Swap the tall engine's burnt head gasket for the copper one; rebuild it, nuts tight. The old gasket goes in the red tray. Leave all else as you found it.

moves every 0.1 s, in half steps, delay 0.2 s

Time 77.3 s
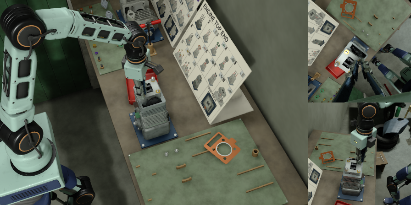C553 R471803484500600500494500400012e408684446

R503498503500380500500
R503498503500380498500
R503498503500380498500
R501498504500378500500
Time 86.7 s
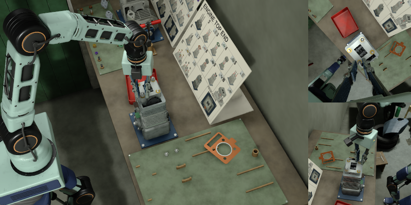C553 R471803485500600500595500469021e411684443

R500500500500620500500
R500500500500618500500
R498500502500618500500
R498500502500620500500
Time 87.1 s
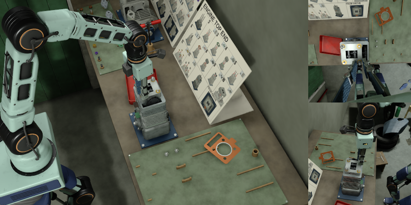C553 R471802485500600500534500406021e409684445

R500500500500620500500
R500500500500622500500e486500517
R500500500500622500500
R500500502500620500500
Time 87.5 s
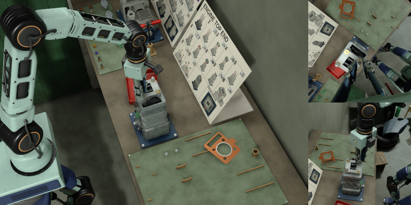C553 R471802485500600500448500415021e407684448

R500500500500616500500
R500500498500600500500
R498502500500580500479
R500502500500546500500
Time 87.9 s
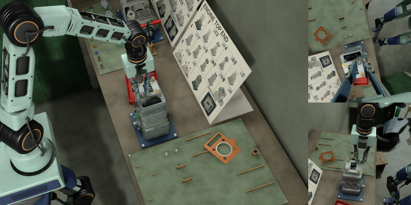C553 R471802485500600500401500486021e405684451

hold
R498498500500502500500
hold
hold
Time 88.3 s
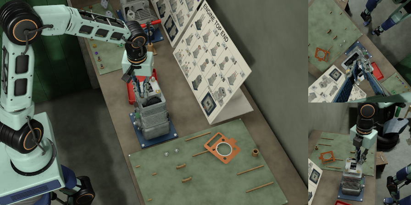C553 R472803485500600500401500515013e405684452

hold
hold
R498498500500450500500
R498498500500400500500
R498498500500378500500
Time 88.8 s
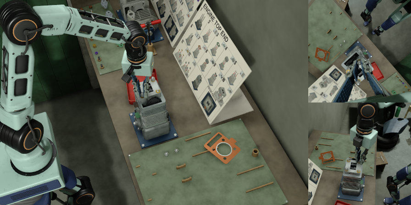C553 R472803485500600500401500511012e405684451

R498498500500378500500
R500498500500382500500
R500498500500380500500
R500498500500382500500
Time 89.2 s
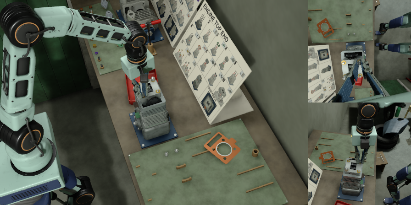C553 R471803485500600500429500430012e407684448

R500498500500382498500
R500498500500378498500
R500498502500380500500
R500498502498380500500
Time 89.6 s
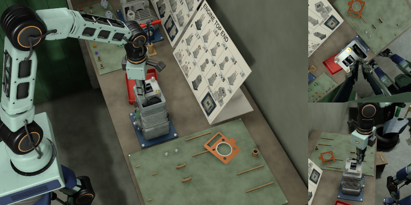C553 R471803484500600500510500401012e409684445

R500498502500380500500
R500498502500380500500
R500498502500382500500
R500498502500378500500
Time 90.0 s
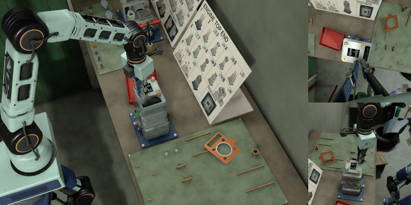C553 R471803484500600500584500446012e410684443

R500498502500380500500
R500498502500382500500
R500498502500380500500
R500498502500380500500
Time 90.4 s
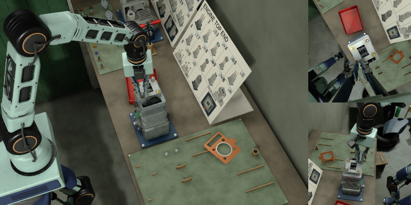C553 R471803484500600500595500532012e412684440

R500498502500378500500
R500498502500380500500
R500498500500382500500
R498498500500398500500
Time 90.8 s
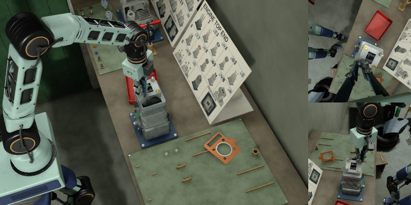C553 R471802485500600500533500594012e414684438

R498498500500418500510
R498498500500454500509
R500498500500484500500
hold
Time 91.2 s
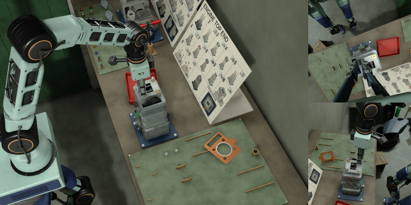C553 R471802485500600500466500594016e415684436

R500502500500500500500
hold
hold
hold
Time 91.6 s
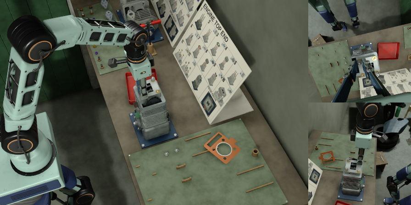C553 R471802485500600500463500593021e415684436

R500500500500550500500
R500498500500600500500
R500498500500618500500
R500500500500618500500e486498517
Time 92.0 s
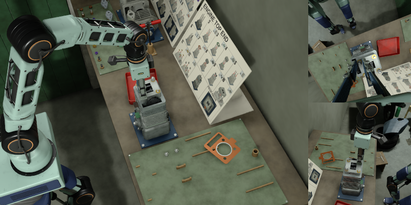C553 R471802485500600500499500600021e415684437

R500500500500618500500
R500500500500620500500
R500500498500622500500
R500500500500620500500
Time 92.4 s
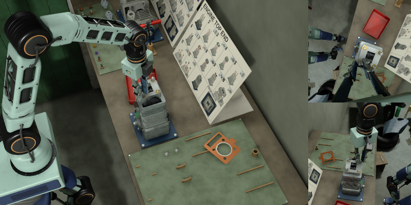C553 R471802485500600500577500563021e412684440

R500500502500618500500
R500500502500618500500
R500500500500620500500
R500500500500620500500
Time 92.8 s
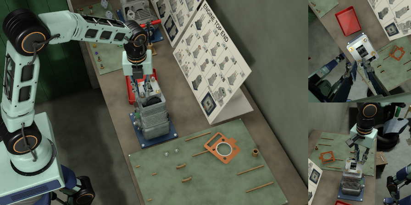C553 R471802485500600500598500479021e411684442

R500500500500620500500
R500500500500620500500
R500500500500620500500
R500500500500622500500
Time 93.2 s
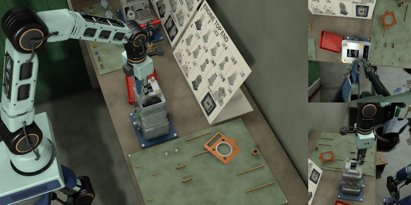C553 R471802485500600500545500411021e409684445

R500500500500620500500
R500500500500620500500
R498500500500618500500
R500500500500620500500e486500516
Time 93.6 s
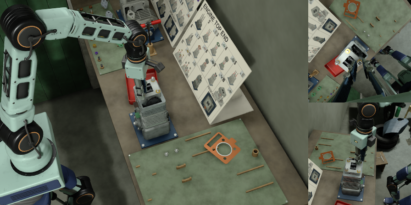C553 R471802485500600500447500415021e408684447

R500500500500618500500
R500500502500618500500
R500502500500602500500
R500502500500580500479
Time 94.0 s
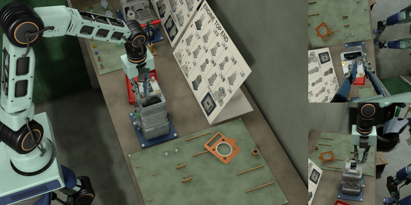C553 R471802485500600500403500476021e406684450

R500500500500546500500
hold
hold
hold
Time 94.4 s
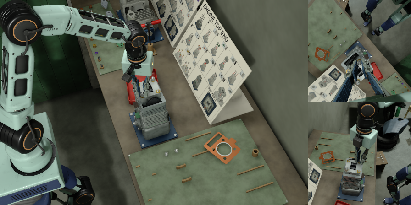C553 R472802485500600500401500515013e405684452

hold
R498498500500500500500
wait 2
R498498500500450500500
R498498500500400500500
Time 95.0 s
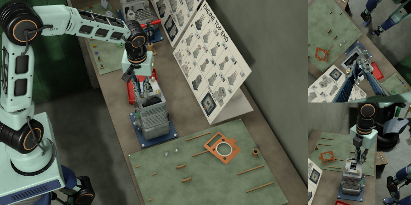C553 R472802485500600500401500515012e405684451

R498498500500380500500
R498498500500378500500
R500498500500382500500
R500498500500382500500
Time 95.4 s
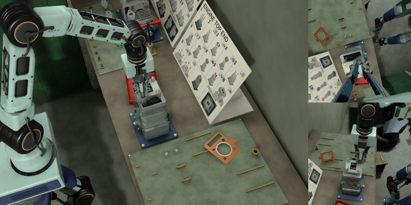C553 R471802485500600500415500447012e407684449

R500498500500378500500
R500498500500382500500
R502498500500380500500
R502498500500380500500
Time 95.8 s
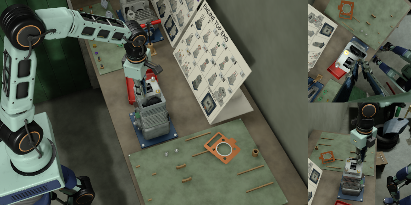C553 R471802485500600500488500401012e408684446

R502498502500378498500
R502498502500378500500
R502498502500382500500
R502498502500380500500
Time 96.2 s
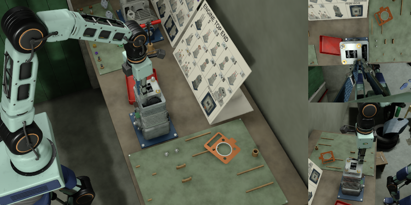C553 R471802484500600500570500429012e410684443

R500498502500380500500
R500498502500382500500
R500498502500382500500
R500498502500378500500
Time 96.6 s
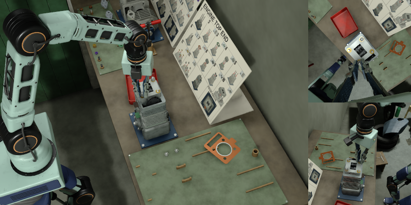C553 R471802484500600500599500510012e412684441

R500498502500378500500
R500498502500380500500
R498498502500380500500
R498498502500382500500
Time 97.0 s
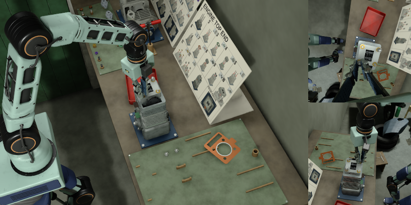C553 R472802484500600500554500584012e413684438

R498498500500400500500
R498498500500418500510
R498498500498452500509
hold
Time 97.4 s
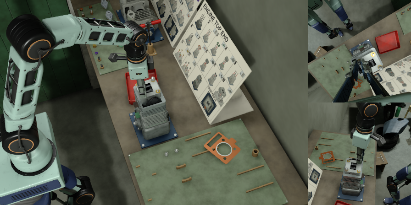C553 R472802485500600500477500597013e415684436

hold
hold
hold
R500500500502550500500e494500511
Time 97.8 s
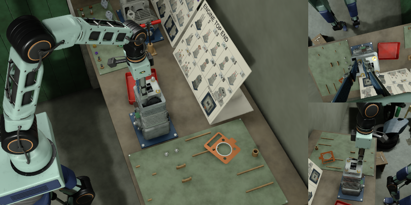C553 R471802485500600500463500593021e415684436

R500500500502600500500
R500500500500616500500
R500500500500620500500
R500500500500620500500
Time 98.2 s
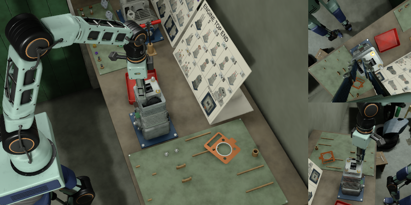C553 R471802485500600500521500598021e413684438

R500500500500618500500
R500500500500618500500
R500500500502622500500
R500500500500620500500
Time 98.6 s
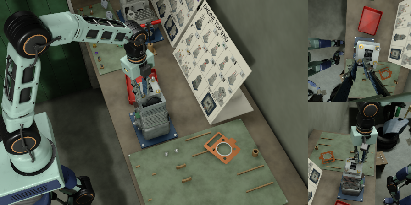C553 R471802485500600500590500545021e412684441

R500500500500622500500
R500500502500622500500
R500500500500618500500
R500500500500620500500
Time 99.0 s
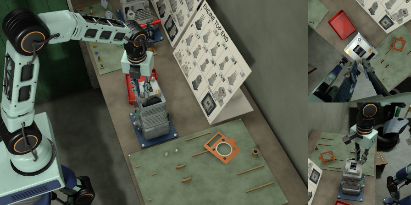C553 R471802485500600500591500458021e410684443

R500500500500622500500
R500500500500622500500
R500500500500620500500
R498500500500620500500
